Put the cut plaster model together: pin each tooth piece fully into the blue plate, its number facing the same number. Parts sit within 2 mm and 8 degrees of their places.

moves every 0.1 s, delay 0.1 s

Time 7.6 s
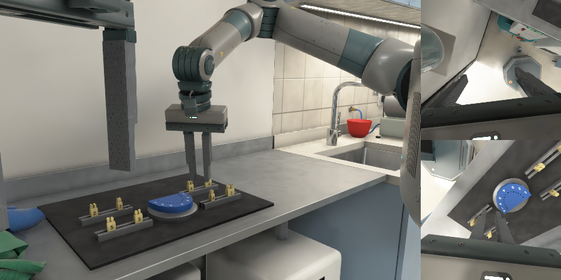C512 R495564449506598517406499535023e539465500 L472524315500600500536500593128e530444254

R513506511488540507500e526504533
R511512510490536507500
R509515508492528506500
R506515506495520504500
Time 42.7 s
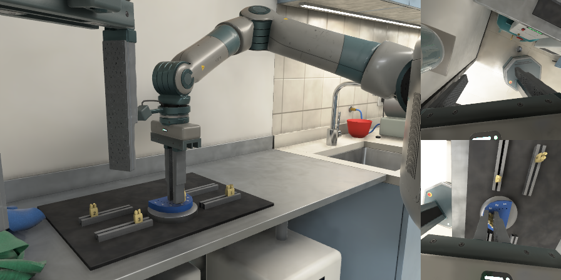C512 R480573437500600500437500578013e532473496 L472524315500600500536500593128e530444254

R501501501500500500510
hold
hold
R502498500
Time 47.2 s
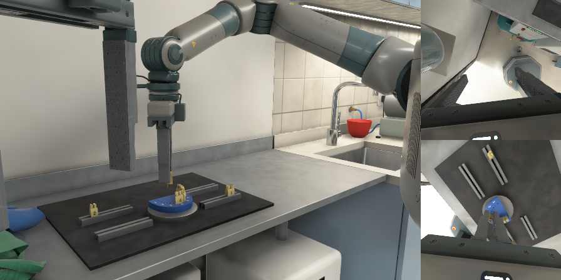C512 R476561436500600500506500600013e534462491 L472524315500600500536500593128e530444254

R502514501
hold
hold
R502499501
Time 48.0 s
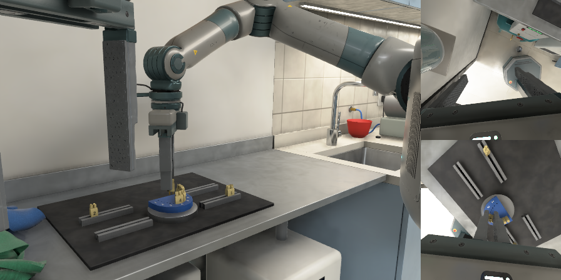C512 R476565437500600500508500600013e533464491 L472524315500600500536500593128e530444254

R502506500
R503506500
R502506501
R502506501
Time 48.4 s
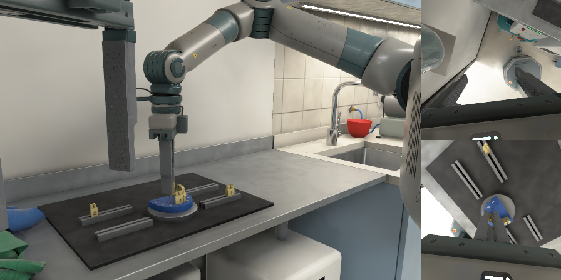C512 R476568437500600500508500600013e532465491 L472524315500600500536500593128e530444254

R501506501
R502507500
R502507500
R502507500
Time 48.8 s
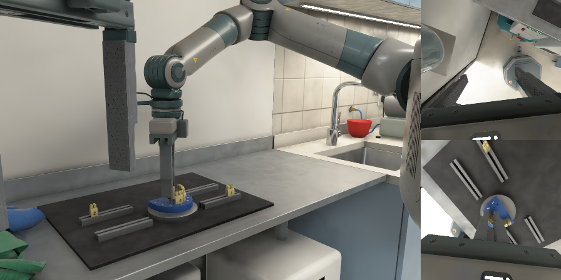C512 R476570437500600500507500600013e532467491 L472524315500600500536500593128e530444254

R501506501
R502506501
R501505501
hold
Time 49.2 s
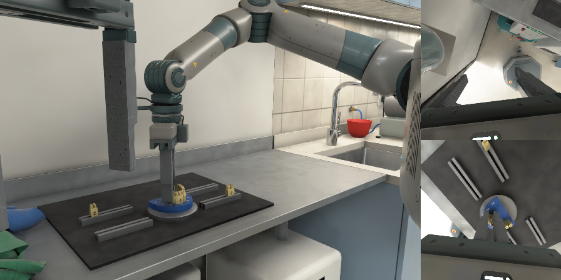C512 R476573437500600500508500600013e531468491 L472524315500600500536500593128e530444254

R501501500
hold
hold
R501500500500500500510
Re499499497
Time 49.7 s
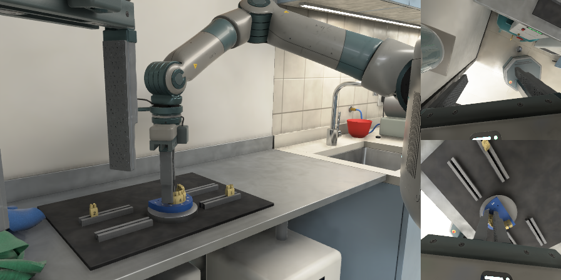C512 R476573437500600500508500600023e531468491 L472524315500600500536500593128e530444254

R501500501
hold
R502494501
R502485500
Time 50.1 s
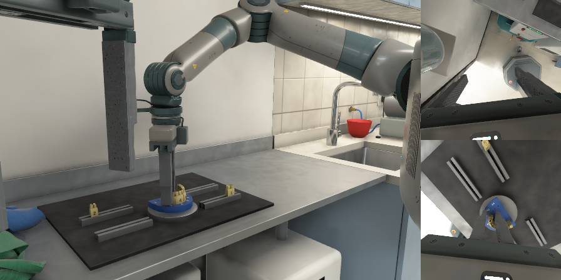C512 R476573437500600500508500600023e531467490 L472524315500600500536500593128e530444254

R499477500500498500500
R493474499500495500500
R482478498500490500500
R466486495500483500500
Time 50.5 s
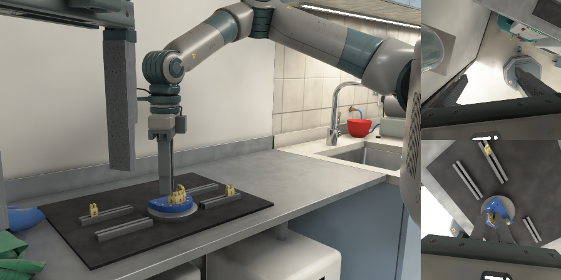C512 R474565436500600500503500600023e532465490 L472524315500600500536500593128e530444254

R450494492500474500500
R436499490500467500500
R429503489500463501500
R429509489500464501500
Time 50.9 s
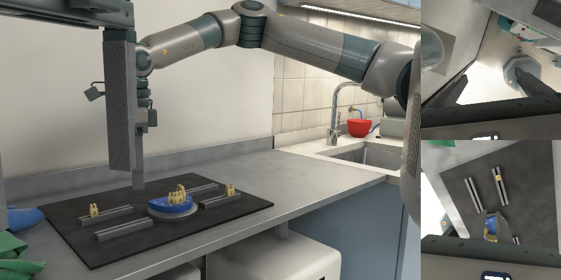C512 R454564433501600500468500595023e522476480 L472524315500600500536500593128e530444254

R440514491500468501500
R456516493500476501500
R472513496500484502500
hold
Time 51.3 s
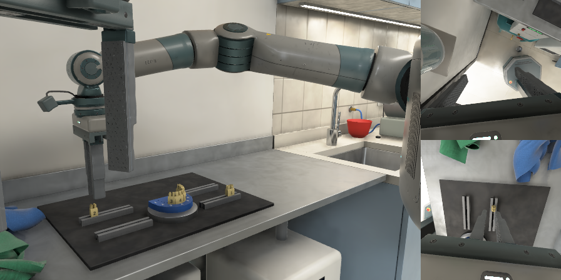C512 R436569430501600500440501580023e514489464 L472524315500600500536500593128e530444254

hold
hold
R501499501
hold
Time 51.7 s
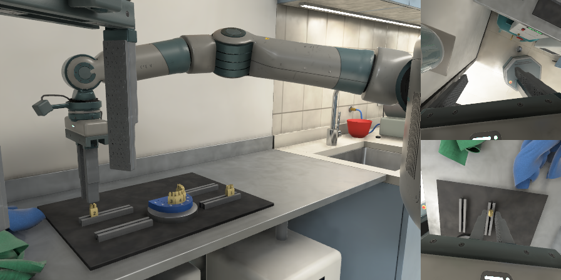C512 R435570430500600500438500579023e513490463 L472524315500600500536500593128e530444254

hold
R501511500
R500521500500499500500
R500524500
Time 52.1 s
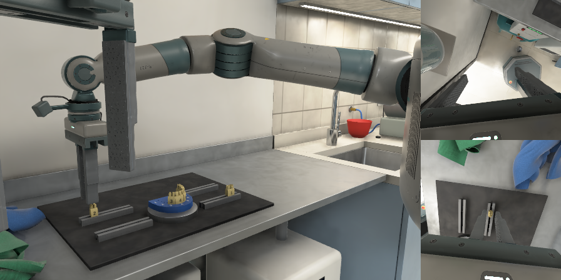C512 R434573430500600500438500579023e513492463 L472524315500600500536500593128e530444254

R501517500
R501508500
R502503500500500500487
hold
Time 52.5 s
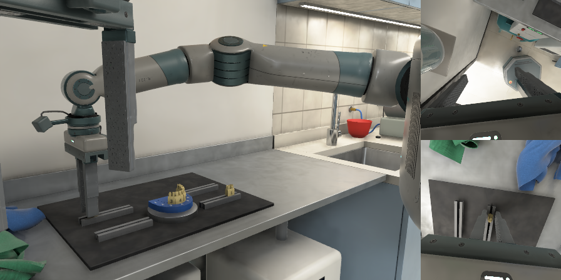C512 R434578430500600500438500578013e512495462 L472524315500600500536500593128e530444254

R502499501
hold
R502498501
R502491501
R502483501500501501500
R506472501500504501500
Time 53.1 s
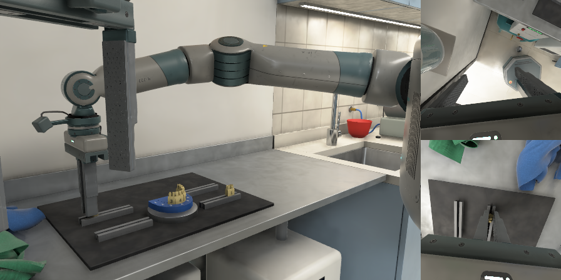C512 R434576430500600500438500578013e513494462 L472524315500600500536500593128e530444254

R512467502500508500500e505476506
R522465505500517500500e510467516
R533468508500525499500
R544475510500535500500
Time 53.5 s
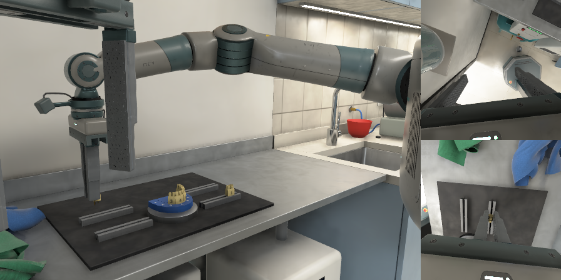C512 R438566431499600501448499585013e516483468 L472524315500600500536500593128e530444254

R552481512499541500500
R556489513499545499500
R557495513499546499500
R554498512499544499500
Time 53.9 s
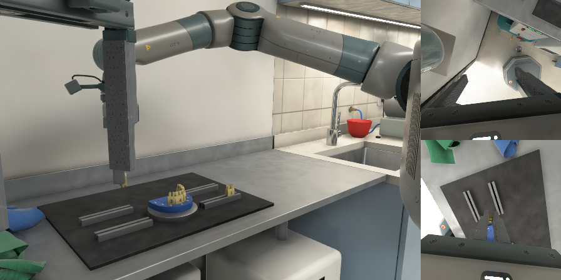C512 R455560435499600500493500600013e526469482 L472524315500600500536500593128e530444254

R549500510500540499500
R539501508500531499500e517478512
R527503506500522499500
R515510503500512499500
